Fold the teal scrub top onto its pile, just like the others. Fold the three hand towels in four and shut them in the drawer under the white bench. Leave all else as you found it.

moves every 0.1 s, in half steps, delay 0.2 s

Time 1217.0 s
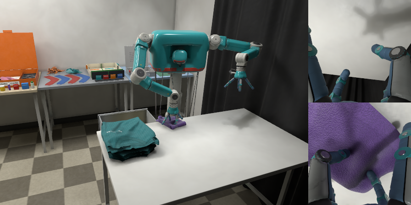C523 R540696628500600500549500413048t500468622i588500615m500529622r410500614e477608627 L657627630505599488524511596060t500537623i596500609m500463623r410500614e698567694

R495498495500506500500i505500496
R497498496500504500500t500501500i504500497
Rr499500499
Rr498500498
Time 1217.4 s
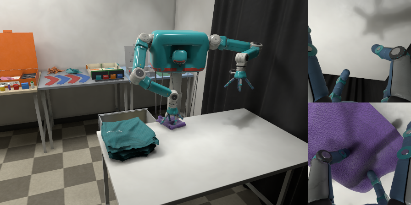C523 R540696627500600500545500411049t500468623i593500611m500530623r407500612e476608627 L657627630505599488524511596060t500537623i596500609m500463623r410500614e698567694

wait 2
Rt500499500i502500498m500502500
Rt500492501m500510501r499500499
R500496500t500483500i503500497m500518501r499500499
Rt500482500m500520500r498500499
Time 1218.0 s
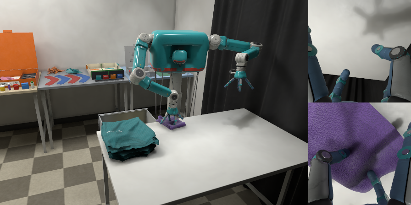C523 R540696627500600500544500410052t500466623i593500611m500532623r405500610e476608627 L657627630505599488524511596060t500537623i596500609m500463623r410500614e698567694

R498496502t500484499m500518499
R498494502t500489499m500514499
R500494502t500493499m500511499
R500490500t500503500m500499500
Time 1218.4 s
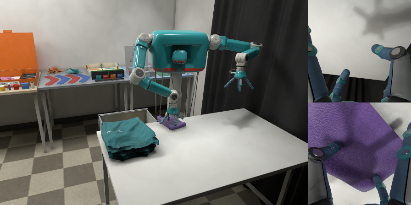C523 R539695627500600500544500410091t500447623i593500611m500551623r404500609e476608627 L657627630505599488524511596060t500537623i596500609m500463623r410500614e698567694

R500486500t500513500i502500498m500484500r500500499
R500482500498500498500t500524498i499500500m500468496r502500502
R500474502495500497500t500529494i497500503m500459489r505500504
R499468504495498497500t500494500i504500497m500503500r497500497
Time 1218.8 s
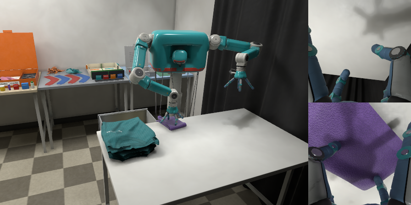C523 R540693626500600499544499410071t500457623i592500612m500541623r407500611e475607626 L657627630505599488524511596060t500537623i596500609m500463623r410500614e698567694

R497468505489496494500t500498502m500503503
R496472511484496490500t500488503i504500496m500520505
R490480522480496489500t500495500i503500497m500513501
R483486533480496489500t500494500e467506512
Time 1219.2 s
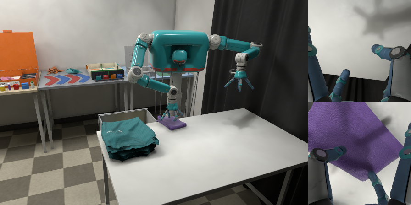C523 R539687627505600492546490412059t500461623i595500610m500534623r405500609e471605626 L657627630505599488524511596060t500537623i596500609m500463623r410500614e698567694

R480490540480496489500m500506500e467510518
R479492542480498489500e466516524
R477494544482498489500
R477494544482496491500
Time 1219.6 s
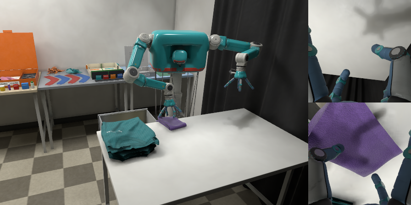C523 R535685634514596477547473416074t500456623i596500608m500544623r404500608e463607629 L657627630505599488524511596060t500537623i596500609m500463623r410500614e698567694

R477494544480496491500
R479496542480498489500t500501500m500499500
R480498538480498487500t500505500i498500502m500493500r502500502
R481500534478498488500t500501500i500500501m500499500r500500501e474518537
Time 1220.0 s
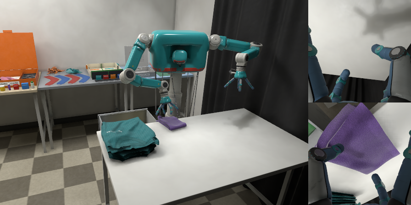C523 R531684643521591464546458422075t500456623i596500608m500544623r404500608e456612637 L657627630505599488524511596060t500537623i596500609m500463623r410500614e698567694

R483504531478500488500e478518536
R483508529477500486500e478520540
R482512527477500486500
R484514527478500488500i502500498r498500499
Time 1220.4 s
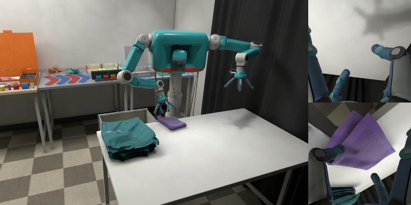C523 R527685650531580449541440431072t500457623i595500610m500542623r405500610e451616645 L657627630505599488524511596060t500537623i596500609m500463623r410500614e698567694

R486518525478500488500i502500498
R489520520477500486500r499500499
R490522516477500486500r499500499
R494522511480500487500
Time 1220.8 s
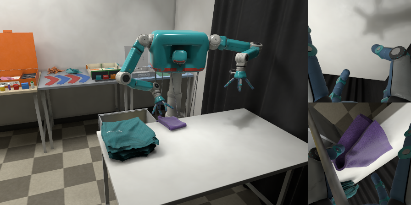C523 R524689654537569438535427441072t500457623i595500610m500542623r404500609e448621655 L657627630505599488524511596060t500537623i596500609m500463623r410500614e698567694

R497526507480500487500
R498530502478500488500e520522525
R500530502480500487500
R500528500484500489500
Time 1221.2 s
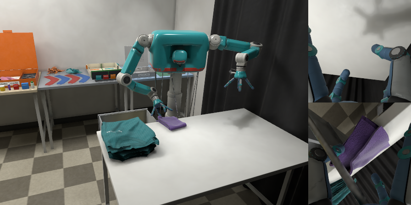C523 R523695656544552427527414456072t500457623i594500610m500542623r404500608e450625662 L657627630505599488524511596060t500537623i596500609m500463623r410500614e698567694

R500524500488500492500
R500518500491500495500
R500508500
hold
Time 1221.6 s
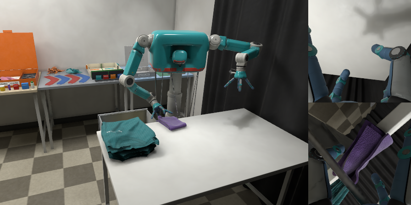C523 R523700656547543423522410463072t500457623i594500610m500542623r404500608e454628666 L657627630505599488524511596060t500537623i596500609m500463623r410500614e698567694

hold
hold
hold
R502502500492498501500
R504506499484496501500
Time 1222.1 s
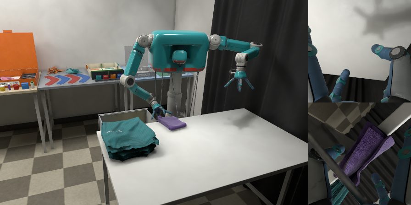C523 R523700656547543423522410463072t500457623i594500610m500542623r404500608e454629666 L657627630505599488524511596060t500537623i596500609m500463623r410500614e698567694

R504508501482496501500
R504508501482496501500m500501500
R504508501482494503500
R506506499484494503500
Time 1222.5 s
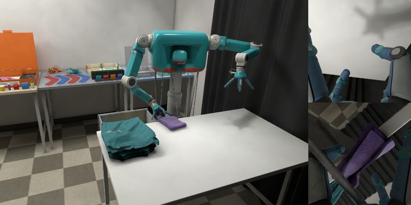C523 R524702655549534420524406475072t500457623i594500610m500542623r404500608e458631670 L657627630505599488524511596060t500537623i596500609m500463623r410500614e698567694

R507504493490496502500m500501500
R510500486
R511498482
R513498482498498500500
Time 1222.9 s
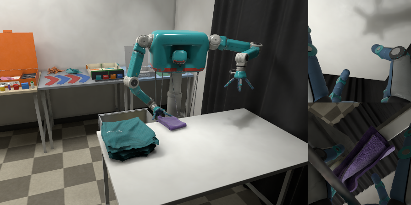C523 R526703654551528419526405483073t500457623i594500610m500543623r404500608e461632671 L657627630505599488524511596060t500537623i596500609m500463623r410500614e698567694

R513498482
R513498482
R511498482
R511498482e511498484
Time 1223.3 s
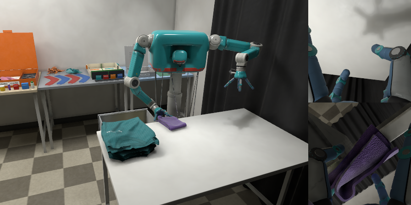C523 R529703650552527419526405484073t500457623i594500610m500543623r404500608e463632669 L657627630505599488524511596060t500537623i596500609m500463623r410500614e698567694

R511498482498498500500
R511498482t500501500m500498500
R507496491500500502500m500499500
R502494498
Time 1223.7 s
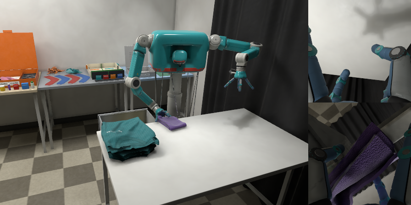C523 R532703645552527419526405485072t500457623i594500610m500543623r404500608e465632666 L657627630505599488524511596060t500537623i596500609m500463623r410500614e698567694

Rt500504500i501500499m500494500r501500501
R498494502502500502500t500502500i502500498m500498500r500500501
R497494505t500505499i501500499m500493499r501500501
R495496507t500501500i502500498m500499500r500500499
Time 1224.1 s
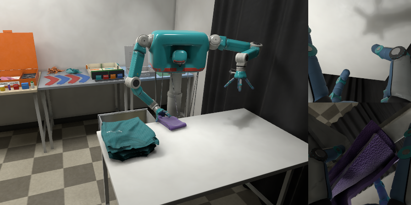C523 R532702645552528419527405484067t500460623i594500611m500540623r404500609e464631665 L657627630505599488524511596060t500537623i596500609m500463623r410500614e698567694

R496496511i503500497
R496494511t500501500i502500498m500499500r499500499
R495494509t500501500i503500497m500500501
R495496507502500500500t500503500m500498500
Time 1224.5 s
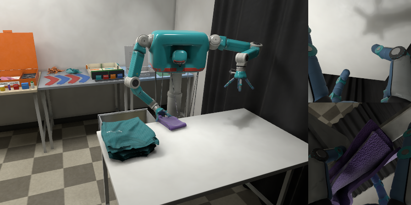C523 R530702647552529420528405484063t500461623i594500611m500538623r407500611e463631665 L657627630505599488524511596060t500537623i596500609m500463623r410500614e698567694

R495494507t500505500i502500498m500493499
R497494505502502500500t500503500i503500497m500496500
R497494505504502499500t500504499i503500498m500494499
R496492503504502497500t500511497i501500500m500485496r501500500
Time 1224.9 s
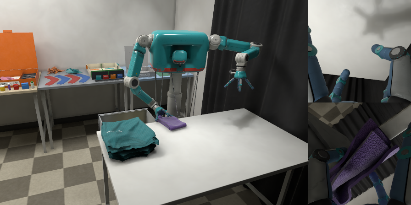C523 R530701648551530420527405482055t500465623i593500611m500534623r406500611e462631666 L657627630505599488524511596060t500537623i596500609m500463623r410500614e698567694

R496492503504502497500t500502500i503500497m500497500r498500498
R498494502504502499500t500508498i499500500m500489497r499500499
R498494502504502499500t500499502i502500498m500504502r496500496
R498494502t500503500i502500498m500496500r497500497
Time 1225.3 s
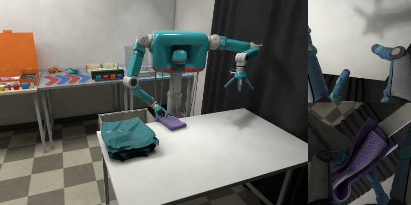C523 R529700649551532420526406479042t500471622i594500611m500526621r408500612e460630665 L657627630505599488524511596060t500537623i596500609m500463623r410500614e698567694

R496494503502502498500t500499502i504500496m500504502r496500496
R496494503504502497500t500503499i503500497m500496499r496500497
R496494503504502499500t500509497i501500499m500487495r498500499
R498494502504502499500t500501500i503500497m500498500r496500497
